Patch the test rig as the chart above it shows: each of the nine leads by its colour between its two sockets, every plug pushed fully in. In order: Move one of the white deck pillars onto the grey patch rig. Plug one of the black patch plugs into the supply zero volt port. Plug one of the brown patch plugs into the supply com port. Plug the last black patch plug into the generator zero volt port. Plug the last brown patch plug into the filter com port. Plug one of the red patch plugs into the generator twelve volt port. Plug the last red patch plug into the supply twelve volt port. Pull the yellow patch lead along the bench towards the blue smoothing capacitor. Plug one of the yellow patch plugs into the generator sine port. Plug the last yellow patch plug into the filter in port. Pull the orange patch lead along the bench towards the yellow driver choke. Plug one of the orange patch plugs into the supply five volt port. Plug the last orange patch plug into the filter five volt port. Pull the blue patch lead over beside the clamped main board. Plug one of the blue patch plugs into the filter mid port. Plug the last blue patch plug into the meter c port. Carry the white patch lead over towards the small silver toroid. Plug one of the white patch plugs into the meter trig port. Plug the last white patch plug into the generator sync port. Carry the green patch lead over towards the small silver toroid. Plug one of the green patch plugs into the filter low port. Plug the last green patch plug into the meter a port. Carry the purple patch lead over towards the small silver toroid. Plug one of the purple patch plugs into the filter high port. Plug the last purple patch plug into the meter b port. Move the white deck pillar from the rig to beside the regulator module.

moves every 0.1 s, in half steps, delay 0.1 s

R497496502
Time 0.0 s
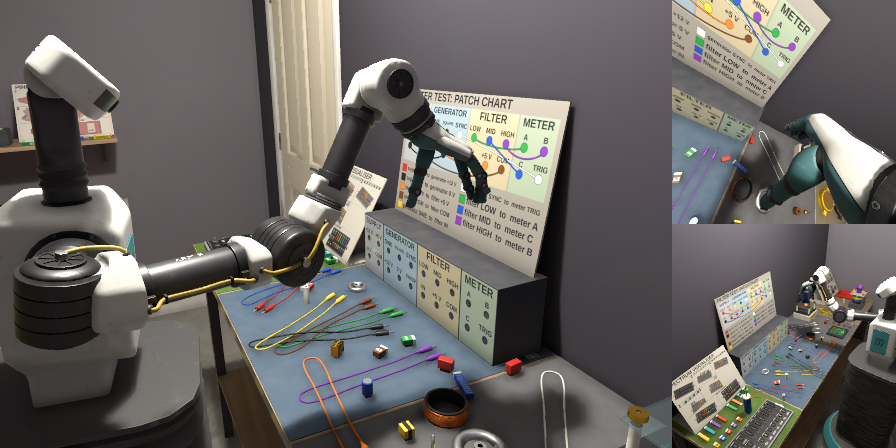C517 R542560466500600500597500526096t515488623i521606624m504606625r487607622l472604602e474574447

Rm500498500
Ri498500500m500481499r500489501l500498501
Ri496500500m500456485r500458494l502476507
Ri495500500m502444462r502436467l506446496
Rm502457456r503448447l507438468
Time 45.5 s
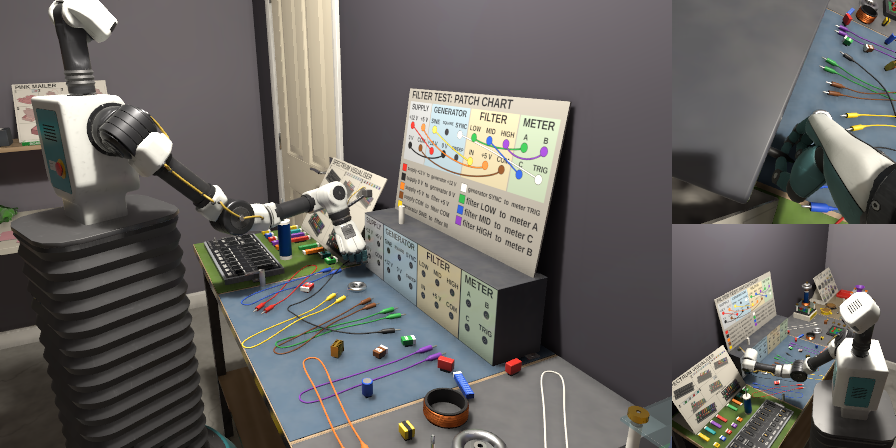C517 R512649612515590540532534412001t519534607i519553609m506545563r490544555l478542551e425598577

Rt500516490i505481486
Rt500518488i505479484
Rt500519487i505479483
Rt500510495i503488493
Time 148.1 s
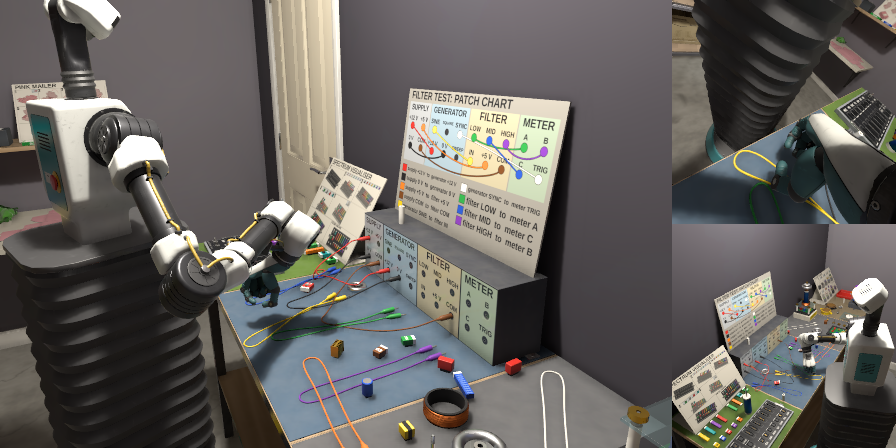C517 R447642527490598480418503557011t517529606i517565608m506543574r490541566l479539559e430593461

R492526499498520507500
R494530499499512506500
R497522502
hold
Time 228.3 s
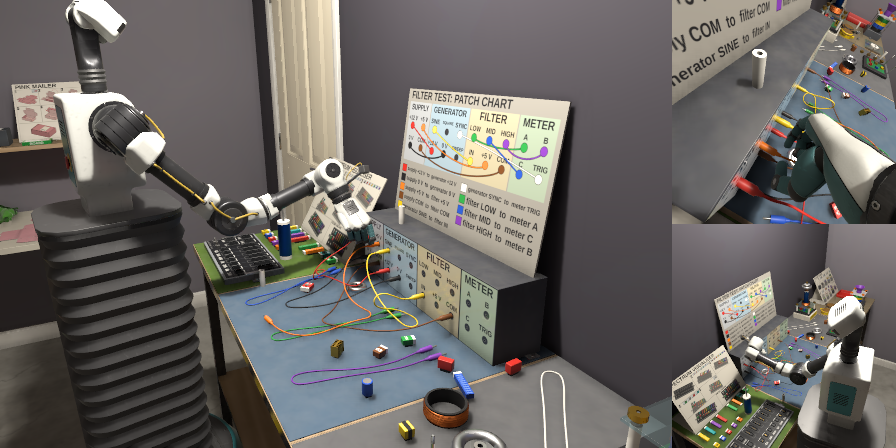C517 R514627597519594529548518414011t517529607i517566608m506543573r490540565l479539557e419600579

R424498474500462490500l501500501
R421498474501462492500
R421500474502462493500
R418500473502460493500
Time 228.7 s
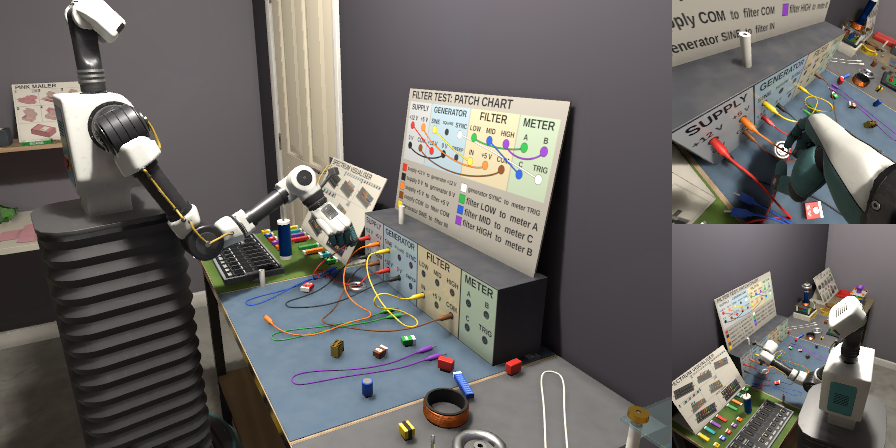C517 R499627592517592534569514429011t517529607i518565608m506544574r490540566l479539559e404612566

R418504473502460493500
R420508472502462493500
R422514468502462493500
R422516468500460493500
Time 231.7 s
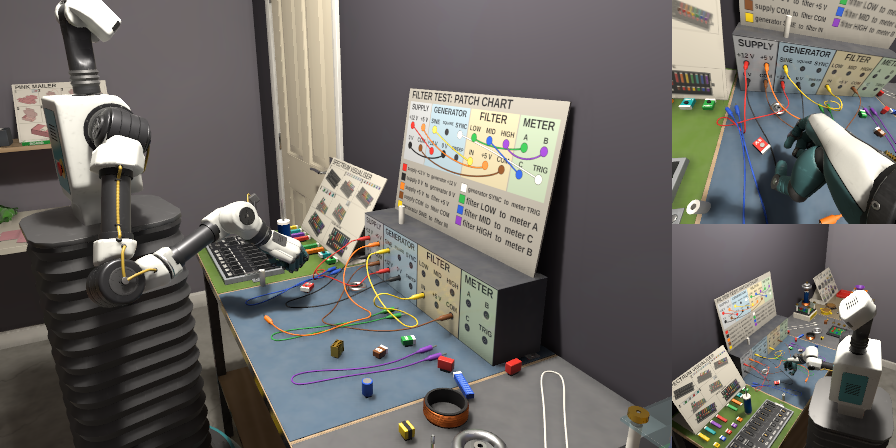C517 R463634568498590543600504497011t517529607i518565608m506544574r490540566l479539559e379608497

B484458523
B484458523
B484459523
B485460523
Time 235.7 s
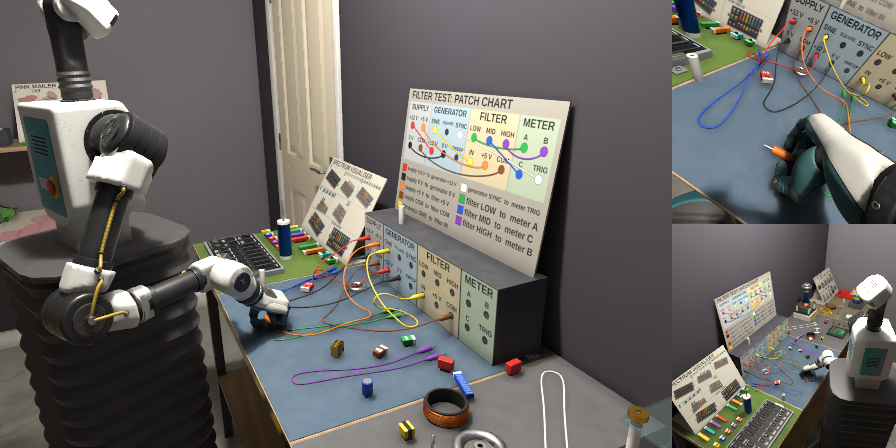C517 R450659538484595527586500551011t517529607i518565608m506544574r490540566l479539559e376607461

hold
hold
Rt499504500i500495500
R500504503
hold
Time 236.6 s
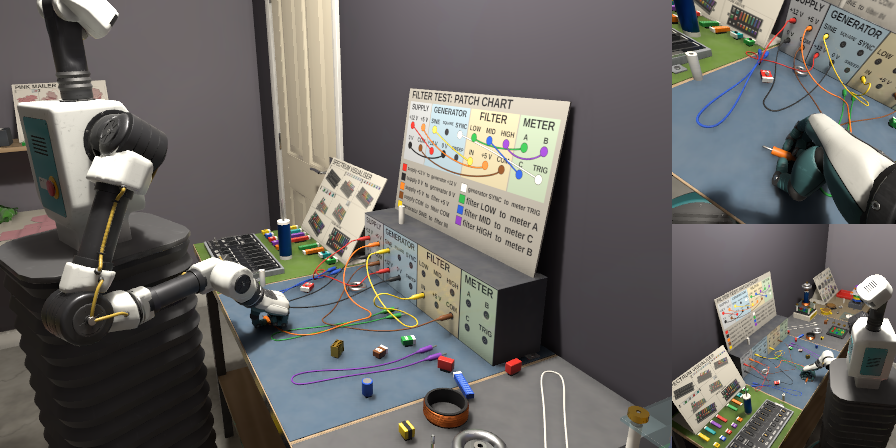C517 R450659538485595527586499551003t518533606i519559608m506544574r490540566l479539559e376607462

Rt500501499i500498498m500500499r500500499
Rt500503498i500496497m500500497r500500497l500500498
Ri500496499
Rt500503499i501496499m500500497r500500497l501500497
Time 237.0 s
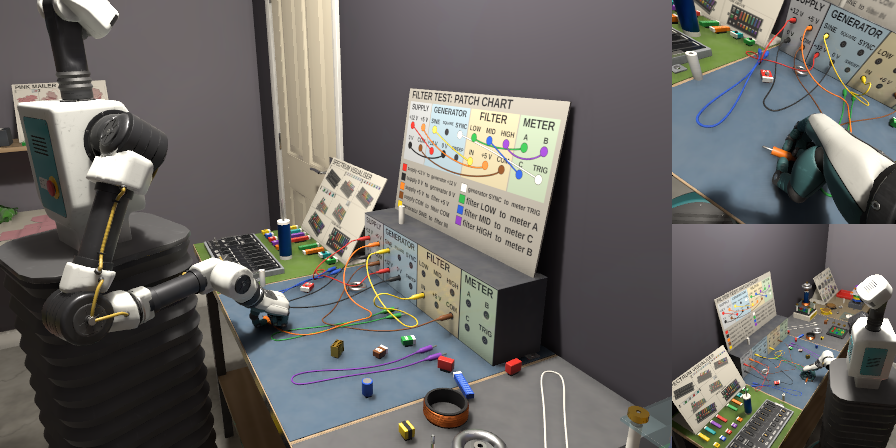C517 R450660538485595527586500551002t518534605i519557607m506544573r490540565l479539559e376607462

Rm500500497r500500497
Ri501496499m500500497l501501498
Rm500500497r500500497l500500498
hold
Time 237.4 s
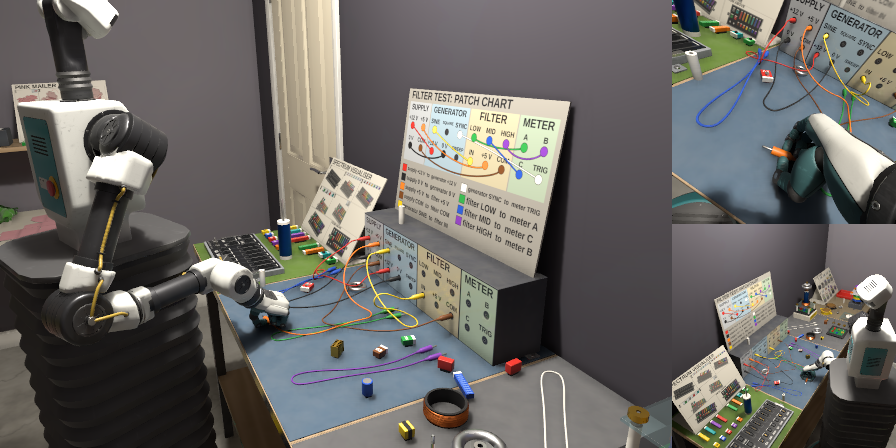C517 R450660538485595527586500551001t519535605i519557607m506544568r490540561l479540555e376607462

Rm500500497r500501497l500500498
R498500501t500508497i501492497m500500497l500501498
R500492503t501514493i503486492
R501484502500500500500t501518490i503483489m500501498r500501499l500501499
R501474502t502516491i504485491m500501498r500501499l500501499
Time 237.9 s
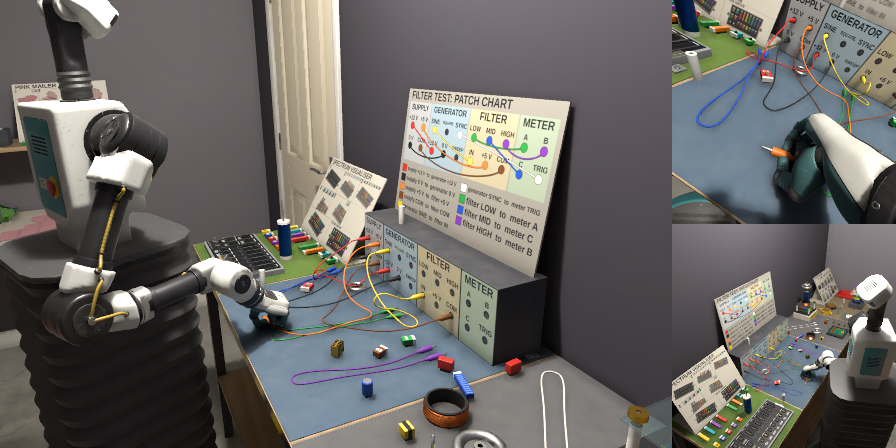C517 R450659538484595527586500551000t518535605i519556607m506544565r490541558l479540553e376607461

R507466502501504502500t501513494i502488494m500501498r500501498l500501498
R522456506501512504500t501508496i502492496m500501498
R542444506501526504500m500500499r500501498l500501499
R558434507499542506500t501509495
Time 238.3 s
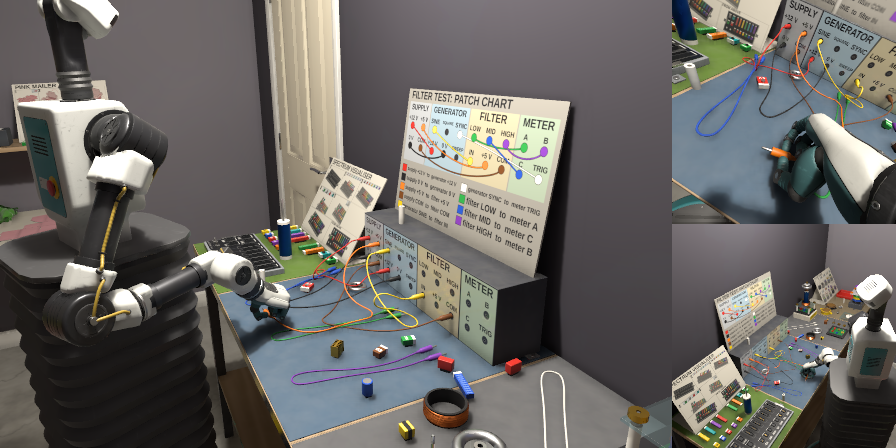C517 R452653538484595528588500548001t518535606i521556608m506545563r490542556l478541551e379606460

R562436504499552506500r499501500
R563444501500558503500t501511494i500490494
R559456496500558500500t502513493i501488493
R558462494499560498500t502515492i502486492
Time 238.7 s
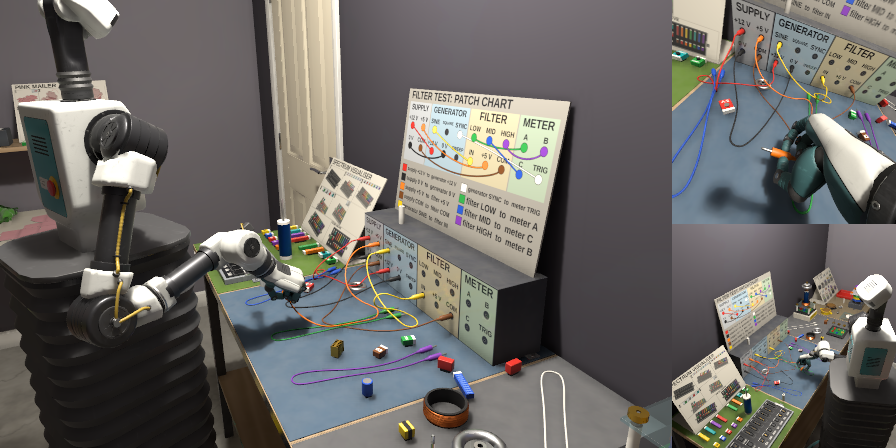C517 R464642539491594532598503517001t518535606i519556608m506545562r490543556l478542551e386611466

R563466491499560498500t502517490i503485491
R569470489497560500500t503519489i504483489
R575478484496560498500t503519488i504483488
R583484478495560496500
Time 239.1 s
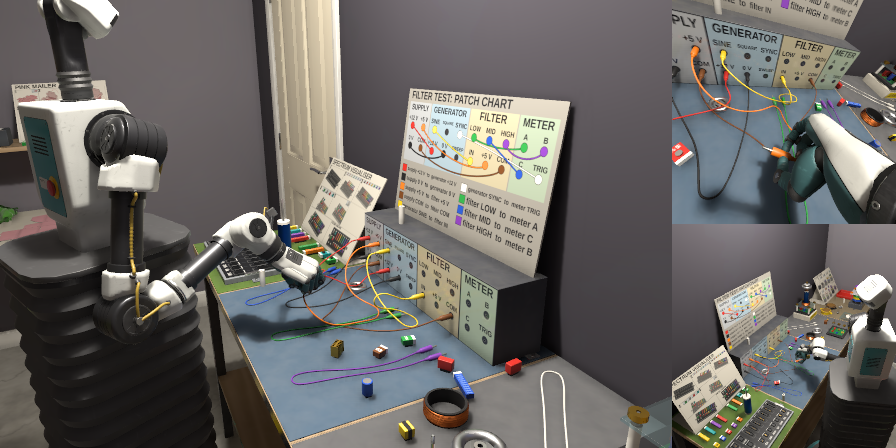C517 R477635537505594533597503477000t518535606i519556608m506545562r490543556l478542551e393616477

R590492473493558498500
R596496469494560499500
R598500467497558500500
R601504468500556500500
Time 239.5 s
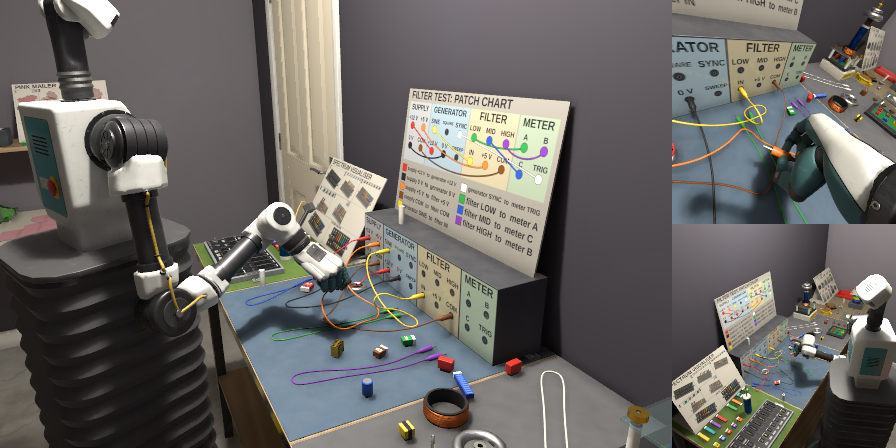C517 R495633531518595525580501440000t518535606i519556608m506545562r490543556l478542551e410617484

R604512473504552502500
R603520478509544506500
R600530488512536509500
R599538496516530511500
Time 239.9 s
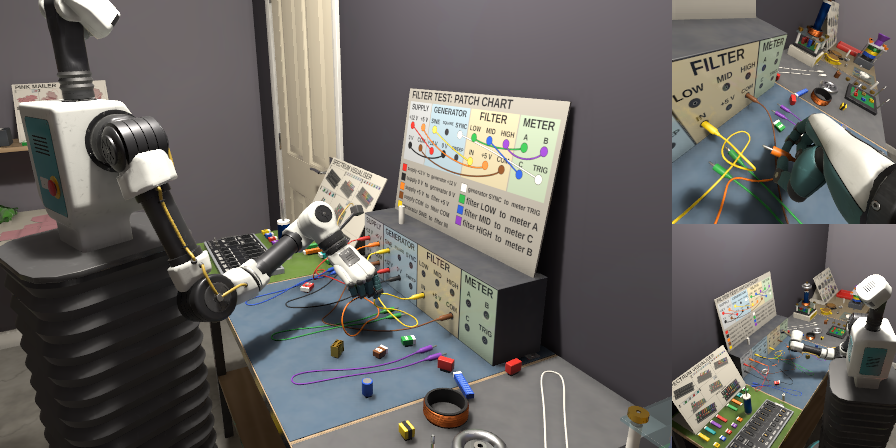C517 R516636525524595521554504416000t518535606i519556608m506545562r490543556l478542551e430613489

R594542505516522508500
R582542514514514505500
R566536516
R549528516503502500500
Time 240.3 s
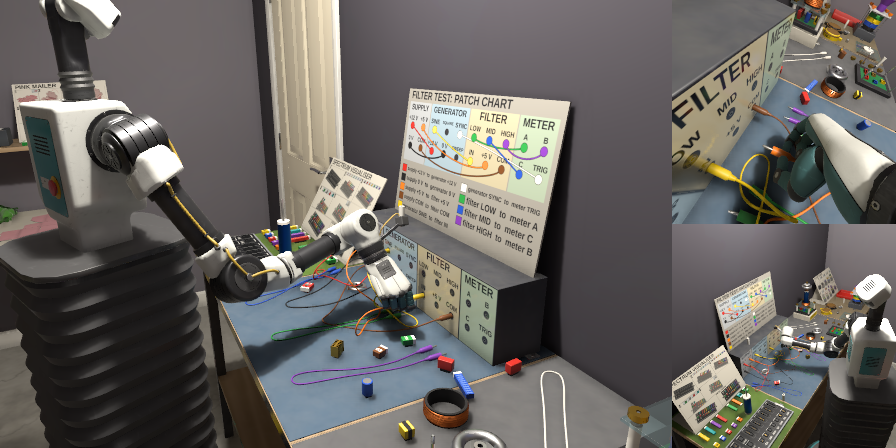C517 R535645525522594526539516409000t518536606i519556608m506545562r490543556l478542551e444606497

R531516512
hold
Rt502517490i504484490
Rt501513493i502488493r500501499
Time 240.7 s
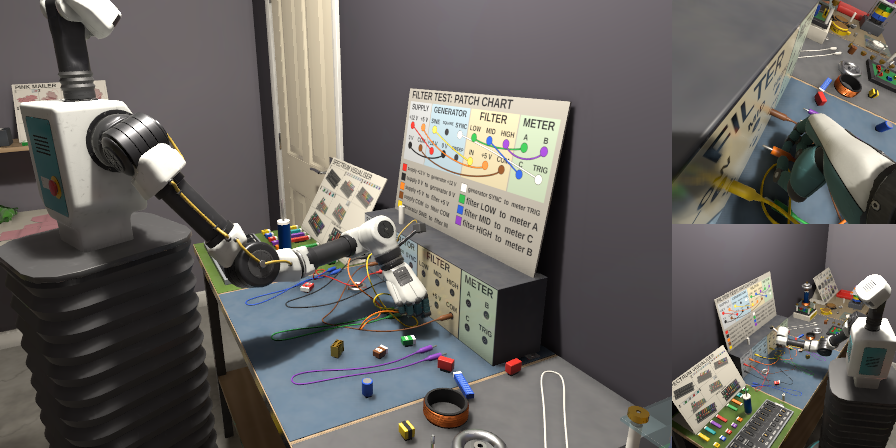C517 R543649527522594527538518409000t518536606i519556608m506545562r490543556l478542551e449603504

Rt501508496i502492496m500500499
hold
Rt501509495m500501500
R497496500m500500501
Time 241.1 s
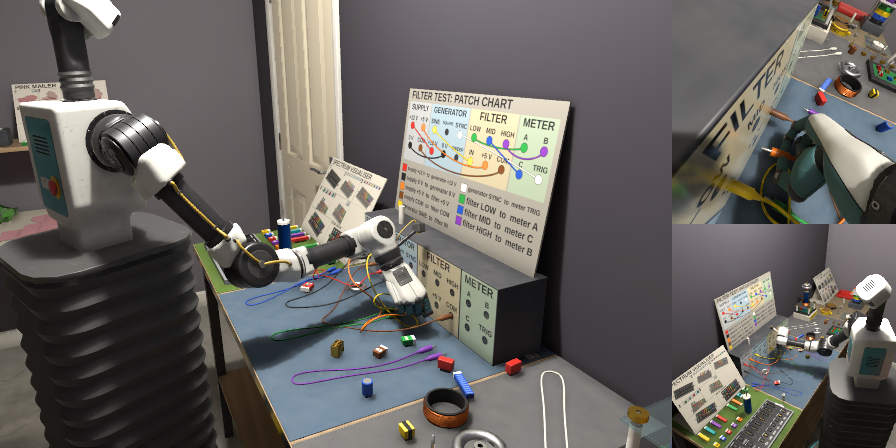C517 R543649527522594527538517409001t518535606i521556608m507545562r490543555l478542551e448603504

R496494498
hold
hold
hold
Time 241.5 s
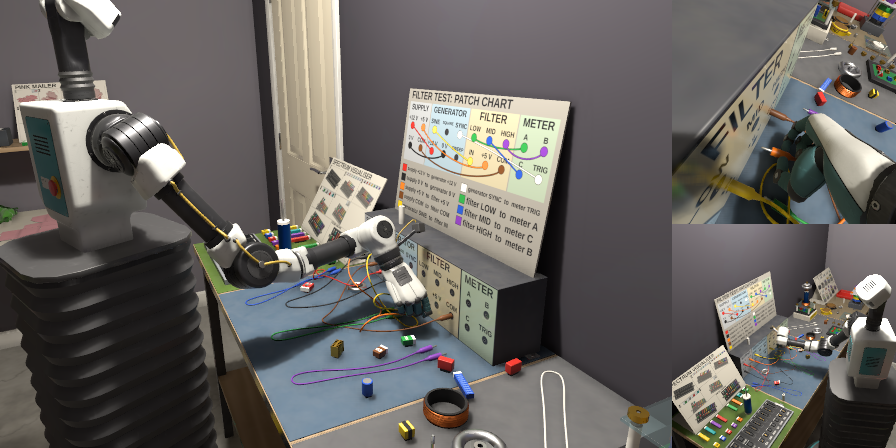C517 R543649527522594527538517409001t518535606i520556608m506545562r490543555l478542551e448603503

hold
R503498500
R506498501
R508500501
R510500500
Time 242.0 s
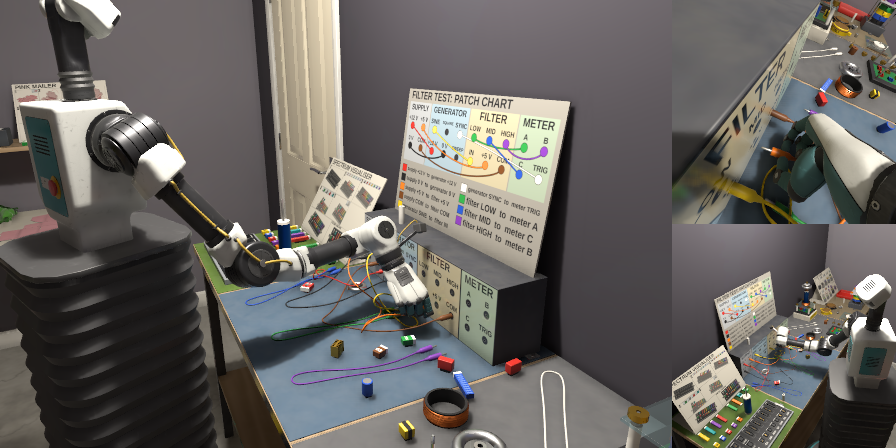C517 R544649527522594527538517409001t518535606i520556608m506545562r490543555l478542551e449603504

R508498501
R507496502
R504496502
R504496502
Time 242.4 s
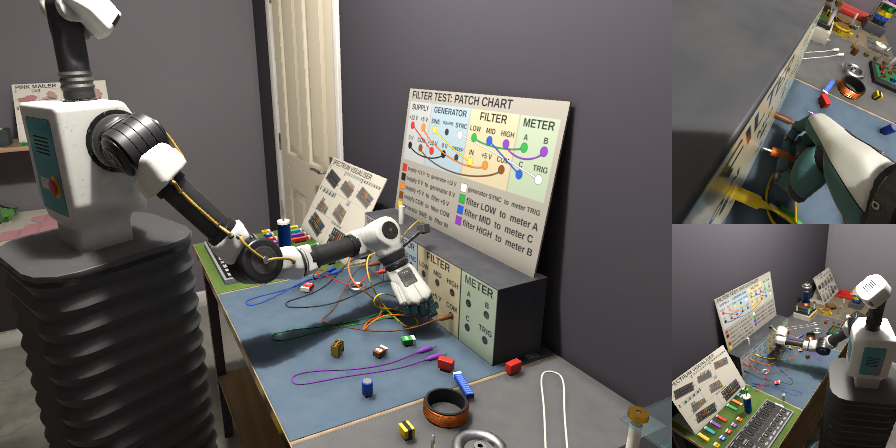C517 R546650527522594527538517409001t518535606i520556608m506545562r490543555l478542551e450602506

R502494503498502501500
R501494504498506504500
R501492504496508508500
R499492506497510510500
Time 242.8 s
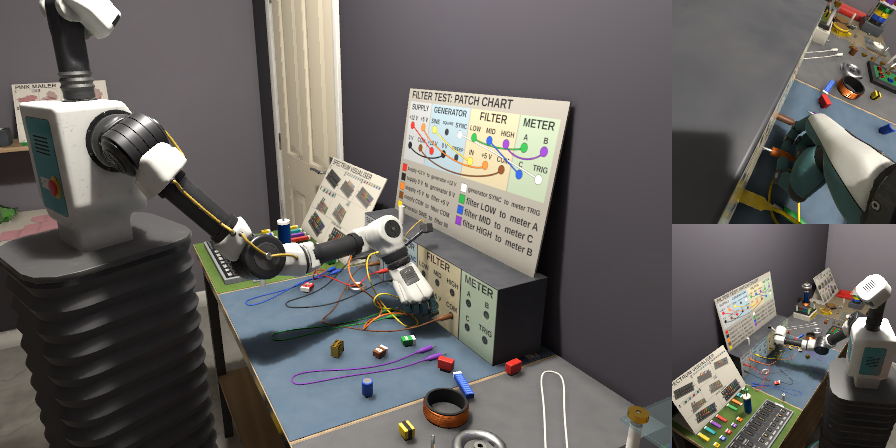C517 R547650528521594526535517408001t518535606i520556608m506545562r490543555l478542551e452600508

R499492506497510510500
R500492507496510508500t503511494i501490494
R501492504496506505500t503513493i501488493
Rt503515491i501486491
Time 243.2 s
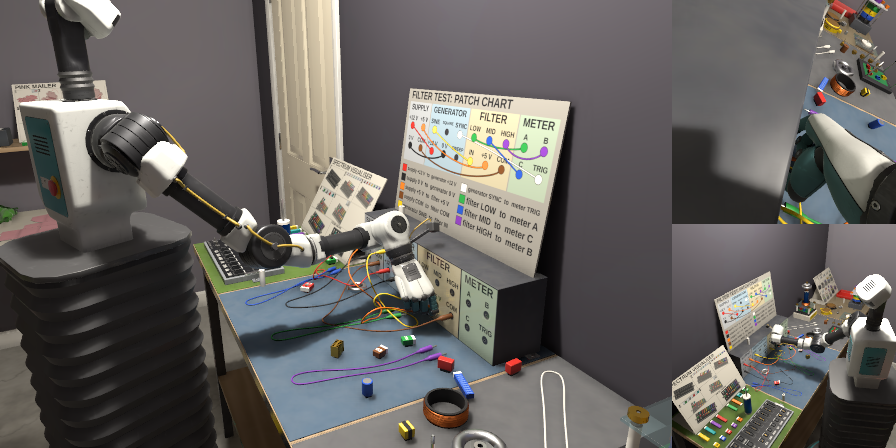C517 R547649529516596522528517405000t518535606i522556608m506545562r490543555l478542551e455596513

R500494503500500500500t503517490i500484490
Rt503519488i503484489
Rt504520488i504483489
hold
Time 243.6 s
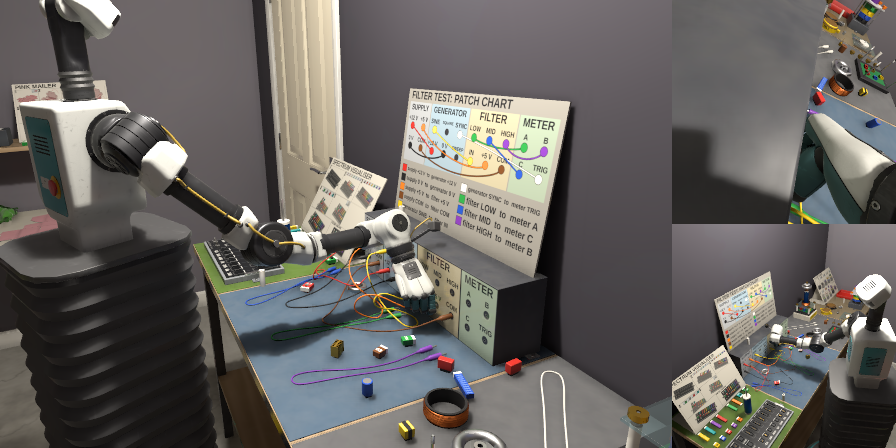C517 R547649529516596522528517405000t518535606i519555608m506545562r490543555l478542551e456595515

hold
R503496500
R507496502
R509496506
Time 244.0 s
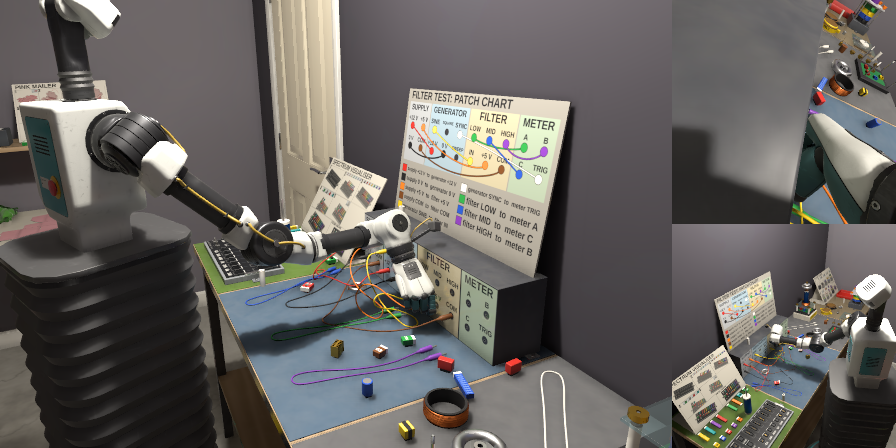C517 R547649529515596522528517405000t518535606i519555608m506545562r490543555l478542551e456595515

R512496506
R510496507
R513494508
R516494511
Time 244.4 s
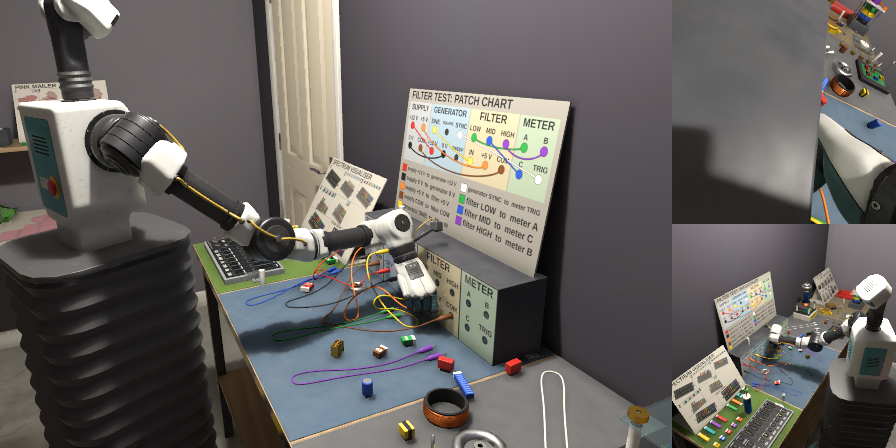C517 R548649530515596521527517405000t517536606i519556608m506545562r490543555l478542551e457593517

R520494513
R520494513
R520492513t503518489i504482487
R514496509
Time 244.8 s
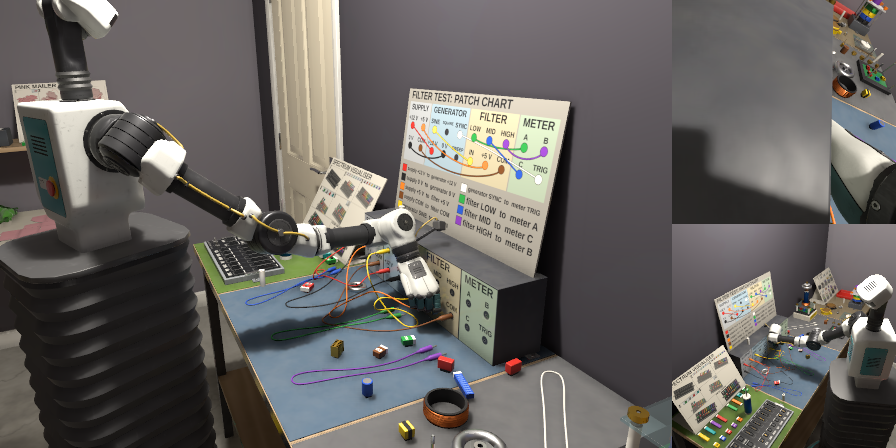C517 R550649530515596521527517405000t516536605i519556608m506545562r490543555l478542551e459591519

R514494509
hold
R510492510
hold
R508494511
hold
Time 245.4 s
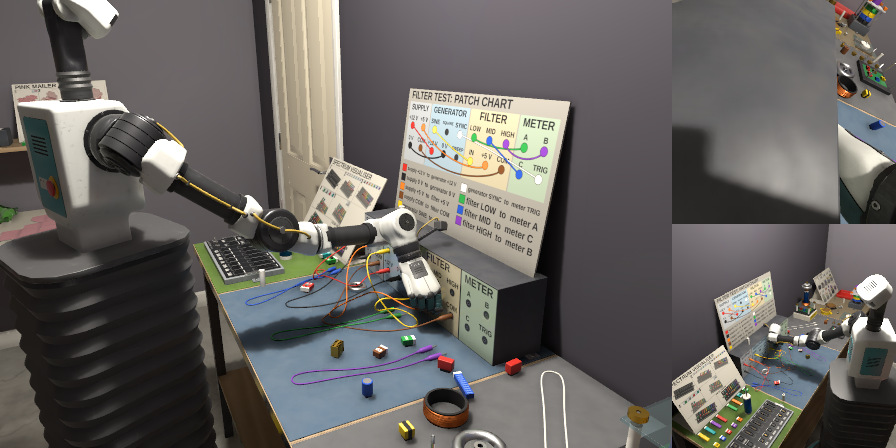C517 R551649530515596521527517405000t513536605i519556608m506545562r490543555l478542551e460590520

hold
R504496505t504509495i502490494
R497496500t500499500i500499500
R497496500t500498500i500502500
R497498500498500501500t500496501i500504500
